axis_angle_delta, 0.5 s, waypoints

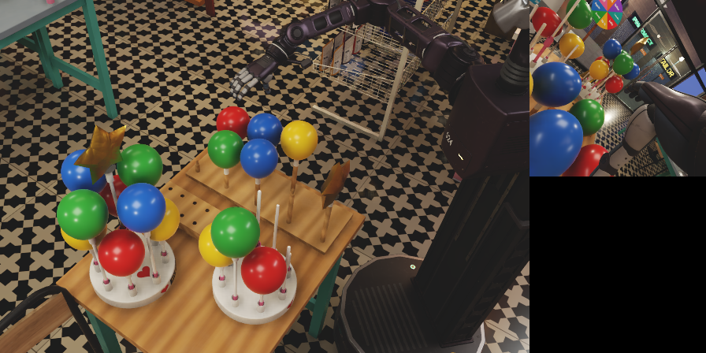R 547 -332 299, 35 16 -92, 73 56 38, 81, tips 13 -28 92, 18 106 93, 3 107 94, -11 107 91, -25 102 73. Base. Camera 771 765 1204, -16 -66 -74, -98 19 4

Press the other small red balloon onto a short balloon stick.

position: 2.0 -6.0 -8.4; rotation: -0.47 0.69 0.55 0.3; thumb: -0.1 0.0 0.1; index: 0.0 0.1 0.0; middle: 0.0 0.1 0.0; ring: 0.0 0.1 0.0; little: 0.0 0.0 0.0
base: 0.0 0.0 0.0
